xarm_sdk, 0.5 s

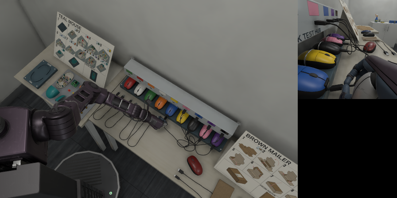R 201 -585 34, 26 -57 -78, -86 -51 8, 0, tips 15 32 91, 16 44 92, 6 37 57, -8 35 51, -18 34 46. Base. Camera -248 -398 1293, 43 -9 -90, -16 -99 2
arm.set_servo_cartesian([200.6, -585.2, 33.9, 173.8, -38.7, -55.4])
arm.set_gripper_position(0)
arm.move_thumb(14.9, 32.2, 90.7)
arm.move_index(16.2, 43.5, 92.2)
arm.move_middle(5.8, 36.8, 56.6)
arm.move_ring(-8.1, 34.7, 50.9)
arm.move_little(-18.1, 34.0, 45.9)
base.move(0.0, 0.0, 0.0)

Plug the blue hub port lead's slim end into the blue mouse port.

arm.set_servo_cartesian([195.9, -580.3, 34.0, 171.1, -39.0, -53.6])
arm.move_thumb(14.5, 35.8, 88.8)
arm.move_index(16.9, 39.3, 89.8)
arm.move_middle(5.8, 36.9, 56.2)
arm.move_ring(-8.1, 34.7, 51.0)
arm.move_little(-18.2, 33.8, 45.9)
base.move(0.1, -0.1, 0.0)
